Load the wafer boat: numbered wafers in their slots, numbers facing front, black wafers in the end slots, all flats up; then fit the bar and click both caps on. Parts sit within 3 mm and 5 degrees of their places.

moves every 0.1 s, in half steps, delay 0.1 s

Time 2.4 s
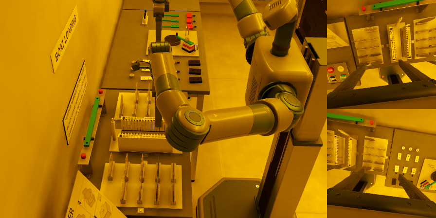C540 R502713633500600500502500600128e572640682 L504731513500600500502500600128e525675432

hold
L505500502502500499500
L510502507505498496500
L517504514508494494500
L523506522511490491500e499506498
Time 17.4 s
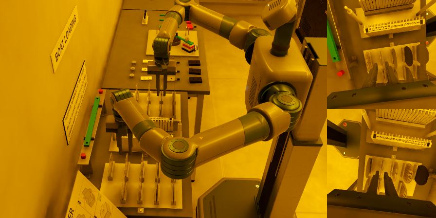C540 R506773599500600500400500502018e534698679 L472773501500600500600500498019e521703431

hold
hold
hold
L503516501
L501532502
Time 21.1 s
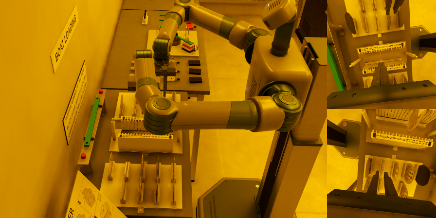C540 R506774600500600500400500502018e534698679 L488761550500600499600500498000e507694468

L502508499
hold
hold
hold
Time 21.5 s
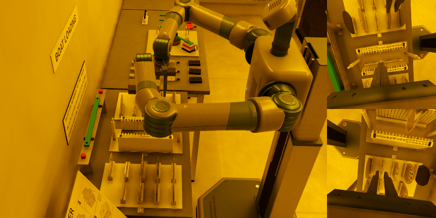C540 R506774600500600500400500502018e534698679 L488764550500600500600500498000e507696468

hold
hold
L503498497
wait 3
R501516497 L502524499
R501532497 L502550499
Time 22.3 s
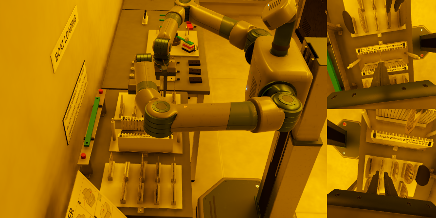C540 R506774600500600500400500502018e534698679 L489765550500600500600500498000e507696467

R502536499 L504566498
R500526500501498502493 L501564497e499536498
R502514499 L503550497
L503534497
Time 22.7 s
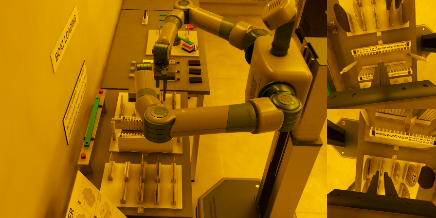C540 R506780600500600500400500501011e534702679 L488776550500600500600500498000e506703467

L504518498
L502508499
hold
R501498497500500500489
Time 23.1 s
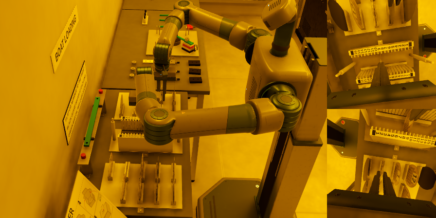C540 R506781600500600500400500501011e534702679 L489779550500600500600500498000e506705467

hold
L501500497500500500510
L501500497500500500507
hold
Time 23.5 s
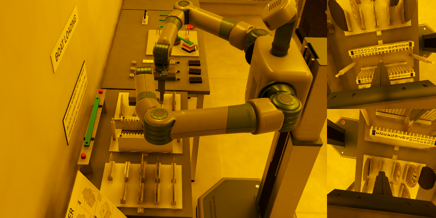C540 R506781600500600500400500501000e534702679 L488780550500600500600500498010e506705468

hold
R502494499
R502476499 L504496498
R501452497 L504490498
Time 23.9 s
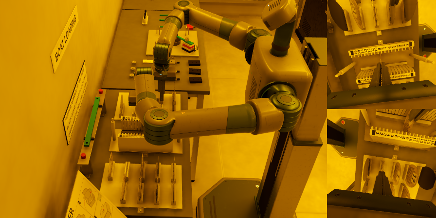C540 R506780600500600500400500501000e534702679 L488780550500600500600500498004e506705468

R502426495e500454496 L502474499
R500408491 L501456497
R494398478 L500438491
R488398459 L498430477
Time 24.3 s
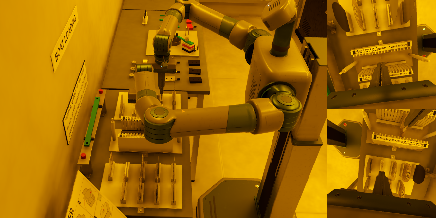C540 R506767599499600500400499501000e534695679 L488775550500600500600500498004e506703467

R476414434 L491442447
R469436413 L483462415502500499515e519480430
R464462398 L477484392e526490409
R461480390 L475496382
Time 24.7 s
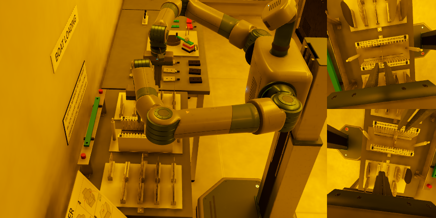C540 R501753587500600500400500501000e528686670 L486765540500600500600500498019e508698460

R462492388501500502500 L475502377
R465498386e446492391 L475504377
R476504386e452494390 L476504379498500501500
R484512388499500503500 L476504379
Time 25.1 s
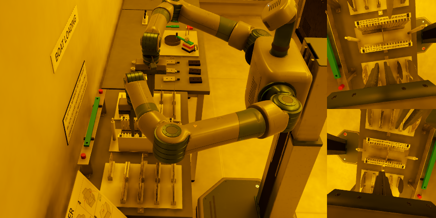C540 R494751567500600501400500501000e518684651 L481766518500600501600500498019e515698442

R493532408 L476504379
R497548435 L476504379
R500554467499500503500 L475504382
R503550488 L475506384e545504440
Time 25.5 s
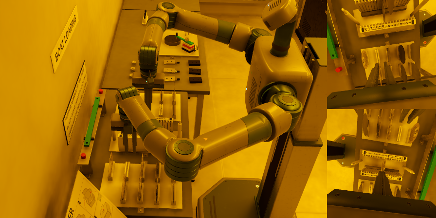C540 R493758551499600501400499501000e512686634 L477767495500600500600500498019e524699427

R502534499499500503500 L476510394
R503520501 L481516410
R501508502 L487524433
L493528455
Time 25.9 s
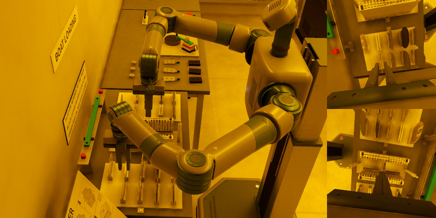C540 R493764550498600501400498501000e510690633 L472770477500600500600500498019e532701417

L497524479
L499516494
hold
hold
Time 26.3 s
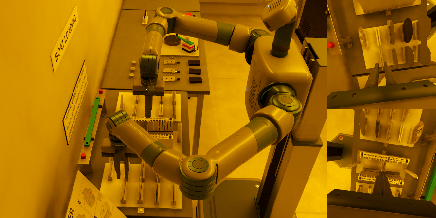C540 R492764550498600501400498501000e510691633 L472774472500600500600500498019e534703414

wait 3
L502498504
R502498504 L502498505
hold
hold
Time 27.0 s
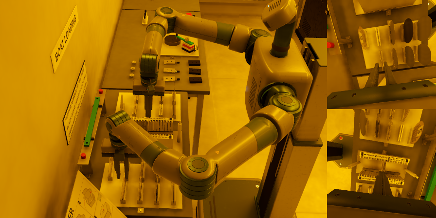C540 R492764550498600501400498501000e510691633 L471774473500600500600500498019e534703414

L502496504
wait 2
R502524504e498510501 L503514501
R502550504499500503500 L503530501
R502566504 L503534501
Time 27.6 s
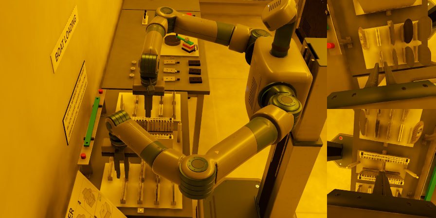C540 R492765550498600501400498501000e510691633 L471775473500600500600500498019e534703414

R501564502498500501500 L501526502500500500492
R501550502498500496500
R501536502499500494500 L503504501
R501518502
